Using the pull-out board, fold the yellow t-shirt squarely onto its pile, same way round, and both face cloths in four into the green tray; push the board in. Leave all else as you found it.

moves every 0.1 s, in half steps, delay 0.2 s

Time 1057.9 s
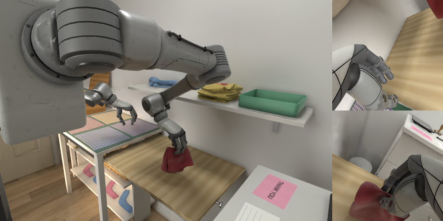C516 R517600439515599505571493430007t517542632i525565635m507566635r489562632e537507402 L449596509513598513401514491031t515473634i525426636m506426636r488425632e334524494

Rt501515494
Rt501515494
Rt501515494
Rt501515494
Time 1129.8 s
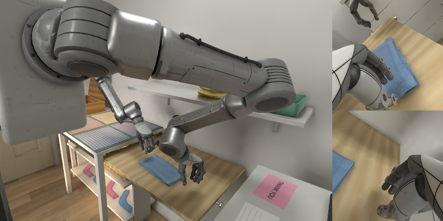C516 R529622414500600501583499556031t515527635i525574635m506574635r488574632e559516359 L476625482508600502433503574027t515471634i525428635m507427635r488427632e400511510

R540492473498506499500
hold
hold
R498498499
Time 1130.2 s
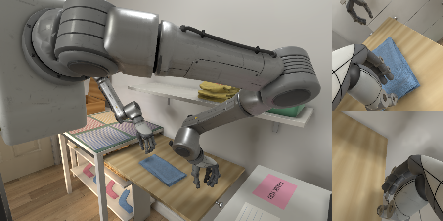C516 R540620408500600500586500551031t515527635i525574635m506574635r488574632e563510349 L476625482508600503433503574027t515471634i525428635m507427635r488427632e400512510

hold
hold
L506510500501500498500
L514522502499500496500
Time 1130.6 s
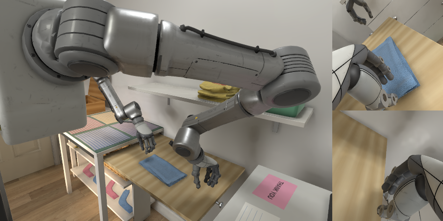C516 R540620408500600500586500551031t515527635i525574635m506574635r488574632e563510349 L476625482508600502433503574027t515471634i525428635m507427635r488427632e400512510

L516528502499502496500
L514528502499502496500
L511524499
L507524498
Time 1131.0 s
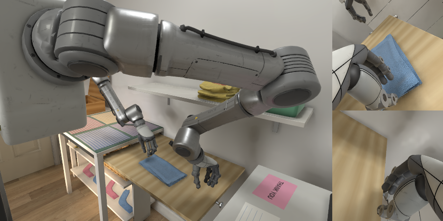C516 R540620408500600500586500551031t515527635i525574635m506574635r488574632e563510349 L479630483510600502434505575027t515471634i525428635m507427635r488427632e401516509

L504522499
L502520501
L502520499
L502518499
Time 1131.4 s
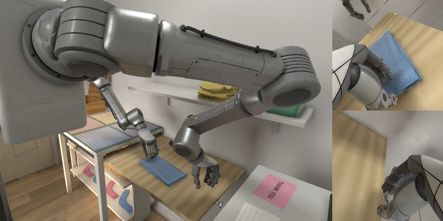C516 R540620408500600500586500551031t515527635i525574635m506574635r488574632e563510349 L481635483511599501434506575027t515471634i525428635m507427635r488427632e403522507

L501512498
hold
hold
L498508499i500498501
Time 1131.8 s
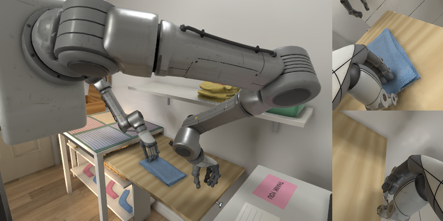C516 R540620408500600500586500551031t515527635i525574635m506574635r488574632e563510349 L482638483511599501434506575026t515471634i525428635m507428635r488427632e404525506

L498512499t500498500i500499501m500501501r500502500
Lt501495500i500503501m500504501r500506500
Lm500504500
Lt501496500i500504500m500505500r500506500
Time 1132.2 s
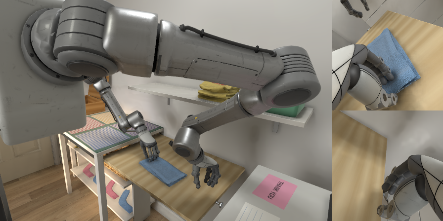C516 R540620408500600500586500551031t515527635i525574635m506574635r488574632e563510349 L482638483511599501434507575024t515470634i524430635m507429635r488428632e404525506

Lt501495500i500505500m500506500r500506500
Li501500500r500506500
Lt501496500i500499500m500506500r500506500
Lt501495500m500506499r500506500
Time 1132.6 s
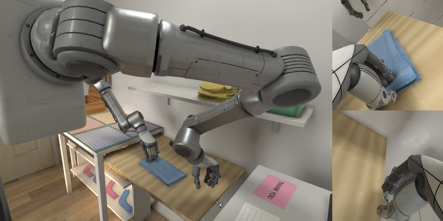C516 R540620408500600500586500551031t515527635i525574635m506574635r488574632e563510349 L482638482511599500434507575015t516465634i525433636m507434636r488437632e404526506

Lt501495500m500501499r500506500
Lt501494499r500506499
Lt501493499r500506499
hold
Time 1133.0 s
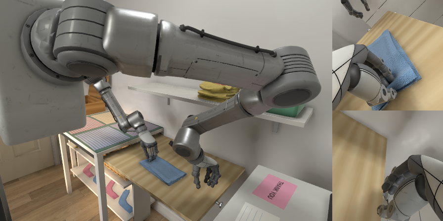C516 R540620408500600500586500551031t515527635i525574635m506574635r488574632e563510349 L482638483511599501434507575012t516462635i525432635m507435635r488444632e404526506

Lt501494499
Lt501491497i500504499m499502499r500491500
Lt503476490i499512496m499507497
Lt505464482i498520493m499511496
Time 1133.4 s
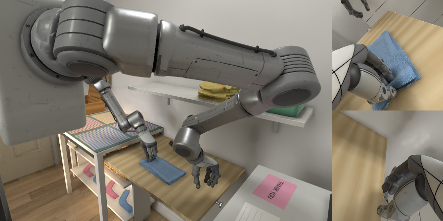C516 R540620408500600500586500551031t515527635i525574635m506574635r488574632e563510349 L482638483511599501434507575010t517459635i525431635m507435635r488447632e404526506

Lt504466481i497520493m500511496
Lt504468481
Lt504468481
Lt504468481i498519492r500501500
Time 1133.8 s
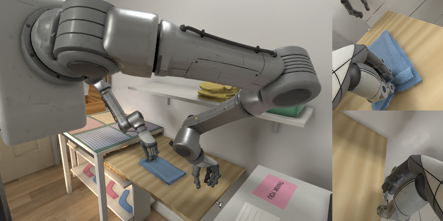C516 R540620408500600500586500551031t515527635i525574635m506574635r488574632e563510349 L482638483511599501434507575000t518452633i524435634m506437634r488438632e404526506

Lt504468481
Lt504468481
L495510503t504468481
L495508503502500501500t504468481
L496502501t504468481
L499494498504500499500t504468481
L502484494t504468481
L504476493505500497500t504468481
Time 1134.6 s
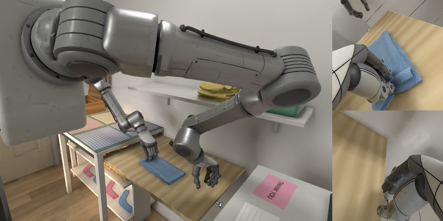C516 R540620408500600500586500551031t515527635i525574635m506574635r488574632e563510349 L482638483511599501434507575000t518451632i524435634m507437634r488439632e404526506

L507468487505500497500t504468481
L510464484507500496500t504468481
L513460481507500496500t504468481
L514460477509498496500t504468481
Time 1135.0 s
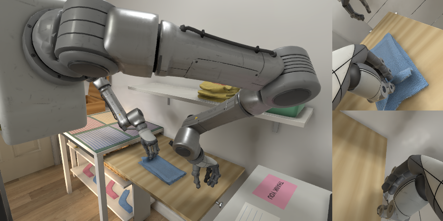C516 R540620408500600500586500551031t515527635i525574635m506574635r488574632e563510349 L483633481513599504434505575000t518451632i524435634m507437634r488439632e403522507

L517460475509498498500t504468481
L520460472508500500500t504468481
L522460471508500500500t504468481
L522464473508500500500t504467481
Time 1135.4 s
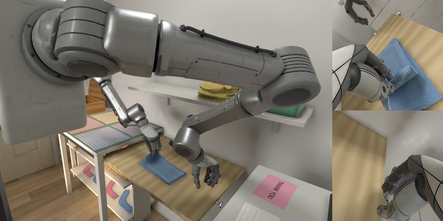C516 R540620408500600500586500551031t515527635i525574635m506574635r488574632e563510349 L487625477515598511434502575000t518451632i524435634m507437635r488439632e403517508

L513476483t504467481
Lt504467481m499511495
Lt504467481
L498498499t504467481
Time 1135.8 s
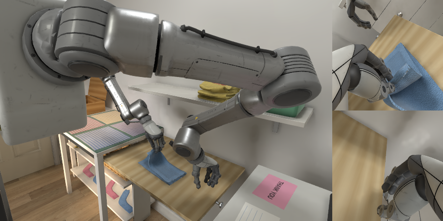C516 R540620408500600500586500551031t515527635i525574635m506574635r488574632e563510349 L491619473515598515434499575000t518451633i524435634m507437635r488439632e409510509

Lt504467481
Lt504467481
Lt504467481
Lt504467481
Lt504467481
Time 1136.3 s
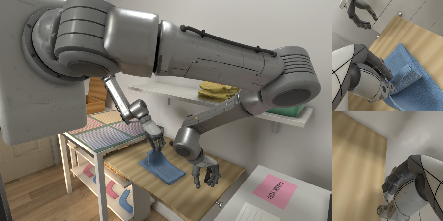C516 R540620408500600500586500551031t515527635i525574635m506574635r488574632e563510349 L491619473515598515434499575000t518451633i524435634m506437635r488439632e409510509

L500498500t504467481
Lt504467481
Lt504467481
Lt504467481
L496500499t504467481
L489510510498500499500t504467481
L480524522494500498500t504467481
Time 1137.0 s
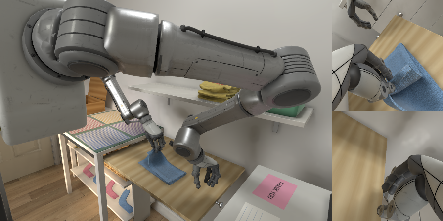C516 R540620408500600500586500551031t515527635i525574635m506574635r488574632e563510349 L491619473515598515434499575000t518451633i524435634m506437635r488439632e409510509

L474534528492500500500t504467481
L472536528492500500500t504467481
L477534525492500500500t504467481
L479536524491500502500t504467481
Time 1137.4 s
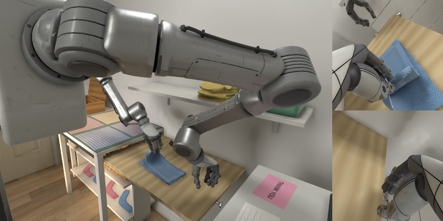C516 R540620408500600500586500551031t515527635i525574635m506574635r488574632e563510349 L487624477515598511434502575000t518451633i524435634m506437635r488439632e405514509

L482534520493500504500t504468481
L485532517495500505500t504468481
L488528513495500503500t504468481
L489522510495500503500t504468481
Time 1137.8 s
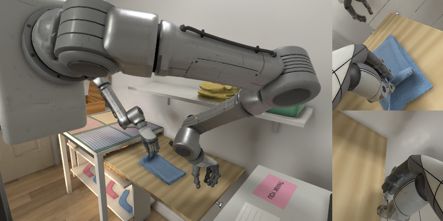C516 R540620408500600500586500551031t515527635i525574635m506574635r488574632e563510349 L483632482513599505434505575000t518451632i524435634m506437635r488439632e402520508

L493516504t504468481
L495514503499500502500t504468481
L496508501t503474486i498517494m500509496
Lt500492496i499510498m500504499r500498500
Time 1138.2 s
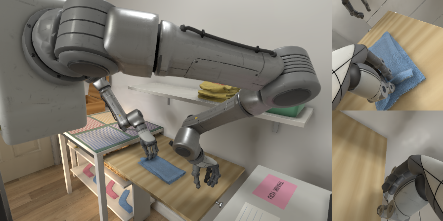C516 R540620408500600500586500551031t515527635i525574635m506574635r488574632e563510349 L482636484512599502434506575000t518451632i524435634m506437635r488439632e403524507

L495498503500500500500t498511501i500500501m500497500r500494500
Lt498510502i501502501m500500501r500498500
L495496503498500499500t498512501i501497501m500496501r500496500
L493494504497500497500t499506501i500499501m500499501r500499500
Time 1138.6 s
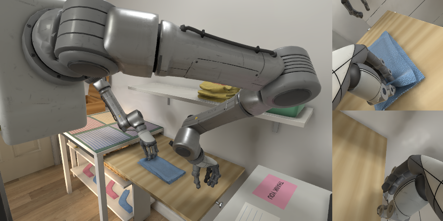C516 R540620408500600500586500551031t515527635i525574635m506574635r488574632e563510349 L481637484511599501434506575005t517458633i524436635m506436634r488435632e403524506

L492494506495500495500t499505500i500495500m500496500r500496500
L493492504495500495500t499506500i500492500m500493500r500493500
L495488503495502495500t499506500i500492499m500492500r500492500
L496484499495502495500i500496500
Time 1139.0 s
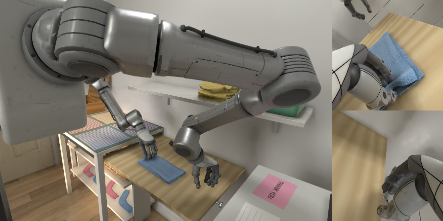C516 R540620408500600500586500551031t515527635i525574635m506574635r488574632e563510349 L480636485514599499434510575018t516467634i525432636m506433635r488432632e401525507

L498484499495500497500i500499500
L498484499493500496500t500501500
L498488499
hold
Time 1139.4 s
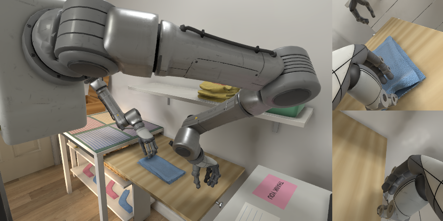C516 R540620408500600500586500551031t515527635i525574635m506574635r488574632e563510349 L480633485517598495435515575029t515472634i525426636m506426636r488425632e398525507

hold
hold
L498514499497494497500
L498526501493490496500
L496526501493492496500
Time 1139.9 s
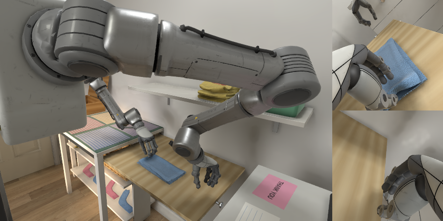C516 R540620408500600500586500551031t515527635i525574635m506574635r488574632e563510349 L480633485517598494435516575030t515472634i525426636m506426636r488425632e397525507

L498516499
L499514498500500500500
L501512498
hold
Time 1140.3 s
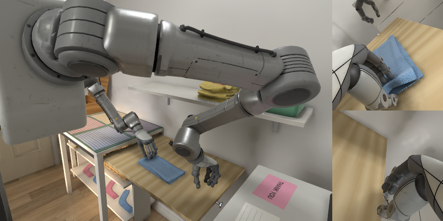C516 R540620408500600500586500551031t515527635i525574635m506574635r488574632e563510349 L479637486520597490432521570030t515472634i525426636m506426636r488425632e395531505

hold
Lt500502501
L501512496499500498500t500500501i500503500m500503500r500503500
L501512496495500495500t500496499i500504499m500502499r500506500
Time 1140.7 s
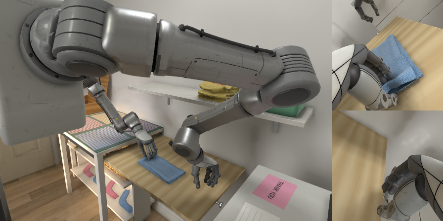C516 R540620408500600500586500551031t515527635i525574635m506574635r488574632e563510349 L479637486519598491432520571029t515471634i525426636m506426636r488425632e396531505

L502512494492502492500t501485496i499509497m500505498r500507500
L504512493490502491500t503473491i498515495m500508497
L504508493490502491500t504467485i498520493m500511496
L502502494492500490500t502476488r500502500
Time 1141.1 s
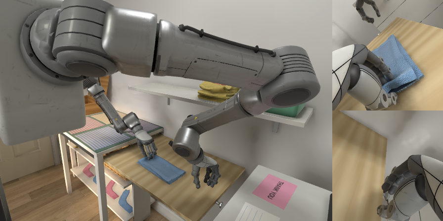C516 R540620408500600500586500551031t515527635i525574635m506574635r488574632e563510349 L480638486521597489433523570019t516466632i525431634m506429634r488431632e395532505

L500502494492500490500t501478489i498516494m500507498r500502500
L500502494492500492500t502478489m500508498r500503500
L502502494493502494500t502477489i497517494m500509498r500503500
Lt502477488i498519493r500503500
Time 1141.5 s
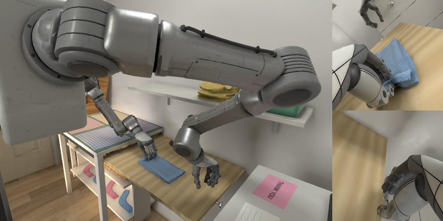C516 R540620408500600500586500551031t515527635i525574635m506574635r488574632e563510349 L481639485527595483435531569001t518453629i525436633m506435633r488434632e394537503

L501500498501500498500t502476488i498520493m499510497r500503500
Lt502475487m499510496r500503500
Lt503474487i497520492m499511496
L499502498500500500500t503473486i497521491r500502500
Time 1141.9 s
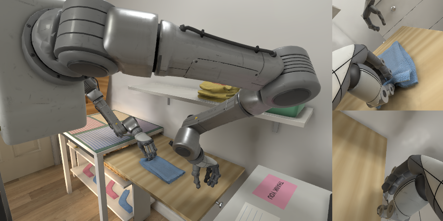C516 R540620408500600500586500551031t515527635i525574635m506574635r488574632e563510349 L481639484530593480436536568000t518453630i525437634m506436634r488438632e394539502

Lt503473486m500512496r500502500
Lt503472485m500512495
Lt503472485r500502500
Lt503471485m500513494
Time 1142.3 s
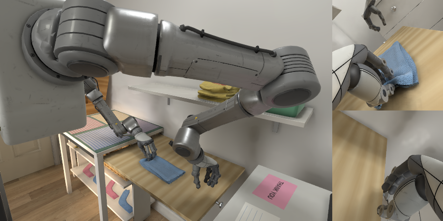C516 R540620408500600500586500551031t515527635i525574635m506574635r488574632e563510349 L481639484531593479436536568000t518453630i528439634m506436635r488441632e393539502

Lt503471485
Lt503471485
Lt503471485i493520491
L497498497502500501500t503471484i493521491
L499490496503500503500t503471484
L502484494507500504500t503471484m499514494r500501499
L504478493508500502500t503471484r500502500
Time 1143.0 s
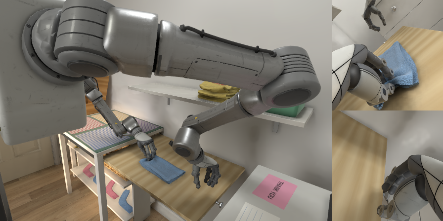C516 R540620408500600500586500551031t515527635i525574635m506574635r488574632e563510349 L481638484530593480436535568000t518452631i529439635m507436635r488442632e393539502

L507470489510500503500t503471484m499513494
L510464486514498504500t503470484r500501500
L513460483517498505500t503470484
L513460481517498505500t503470484
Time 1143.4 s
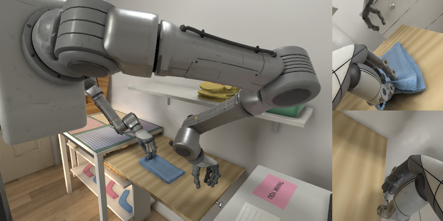C516 R540620408500600500586500551031t515527635i525574635m506574635r488574632e563510349 L483633483528595486435530570000t518452631i531441634m506438635r488444632e392534504

L510468484512500503500t503470483m500513494r500501500
L503484490506500502500t503470483i490520491
Lt503470483
Lt503470483i493523489
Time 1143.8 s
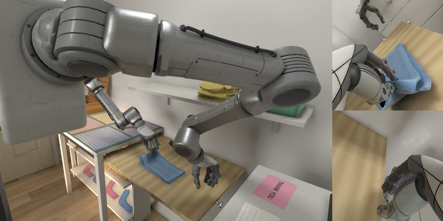C516 R540620408500600500586500551031t515527635i525574635m506574635r488574632e563510349 L485627480526597496433520572000t518452631i531440635m506438635r488445631e392527507

Lt503470483i501527488
L500498500t503470484i499527488
Lt503470483
Lt503470483
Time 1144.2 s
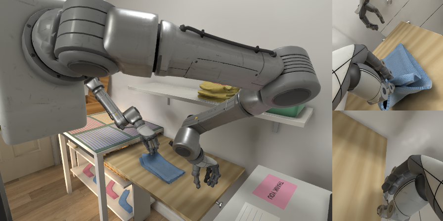C516 R540620408500600500586500551031t515527635i525574635m506574635r488574632e563510349 L485627480526597497433520572000t518451631i524436636m506440635r488445631e392526507

Lt503470483
Lt503470483m500512494
L501496496t503470483
L507484487506500502500t503470483
L517472475514498504500t503470483
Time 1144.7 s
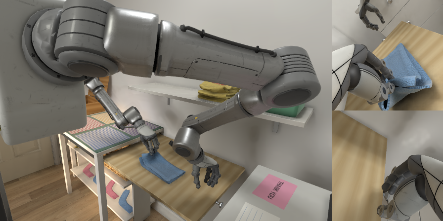C516 R540620408500600500586500551031t515527635i525574635m506574635r488574632e563510349 L485627480526597497433520572000t519451631i526437636m506440635r488445631e392526507

L522464471515498506500t503470483
L523464467515498506500t503470483
L526468470515498506500t503470483
L527474468514496508500t503470483
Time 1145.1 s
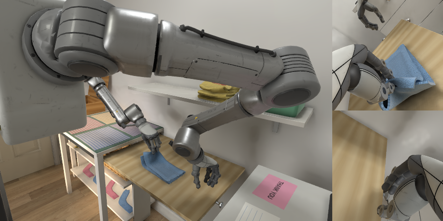C516 R540620408500600500586500551031t515527635i525574635m506574635r488574632e563510349 L488622477524597504432514572000t519451631i526437636m507440635r488445631e395521509

L529480466513496507500t503470483
L530486464513498507500t503470483
L530496462510498509500t503470483
L532506465510496509500t503470483
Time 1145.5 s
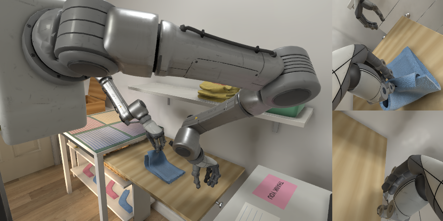C516 R540620408500600500586500551031t515527635i525574635m506574635r488574632e563510349 L494617471519597514430503571000t518451631i526437636m507440635r488445631e406514509

L532514463510496511500t503470483
L534520463507498512500t503470483
L531522467505498512500t503470483
L528524470505498512500t503470483
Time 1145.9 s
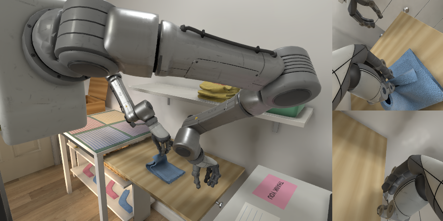C516 R540620408500600500586500551031t515527635i525574635m506574635r488574632e563510349 L500618464512597521428493569000t518451631i526437636m507440635r488445631e421510505

L526526472503498511500t503470483
L525526474501498511500t503470483
L523528475500498508500t503470483
L523528477500498508500t503470483
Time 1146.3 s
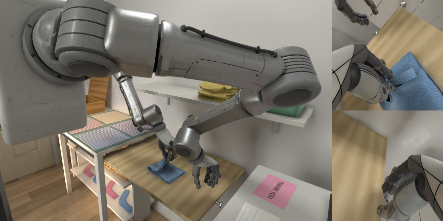C516 R540620408500600500586500551031t515527635i525574635m506574635r488574632e563510349 L506624457503597524428485568000t518451631i526437636m507440635r488445631e436509497

L521528476500500508500t503470483
L520524478498500508500t503470483
L512514485499500504500t503470483
Lt503470483
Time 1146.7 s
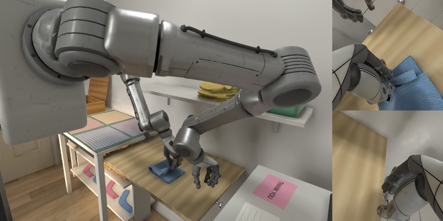C516 R540620408500600500586500551031t515527635i525574635m506574635r488574632e563510349 L511630453496597524429480567000t518451631i526437636m507440635r488445631e447510488

Lt503470483
L496498501t503470483
Lt503470483
Lt503470483
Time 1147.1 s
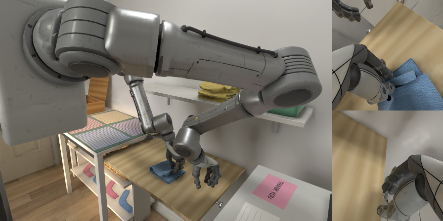C516 R540620408500600500586500551031t515527635i525574635m506574635r488574632e563510349 L513632451494597524429479567000t518451631i526437636m507440635r488445631e450511485

Lt503470483
L496500501t503470483
Lt503470483
Lt503470483
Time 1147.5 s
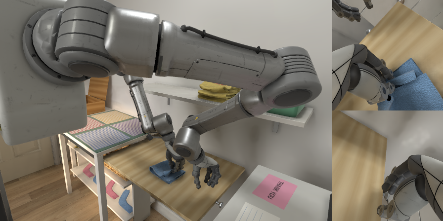C516 R540620408500600500586500551031t515527635i525574635m506574635r488574632e563510349 L513632451494597524429479567000t518451631i526437636m507440635r488445631e450511485

Lt503470483
Lt503470483
L501498496t503470483
L506500491t503470483
L509502488t503470483
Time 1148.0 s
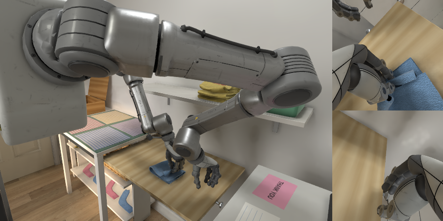C516 R540620408500600500586500551031t515527635i525574635m506574635r488574632e563510349 L513633451494597524429479567000t518451631i526437636m507440635r488445631e450511485

L510504486t503470483
L509502488t503473486i495523490m499511495
L507500489t501487494i496514494m499505497r500496500
L506500493t499504501i498503498m500499500r500492500
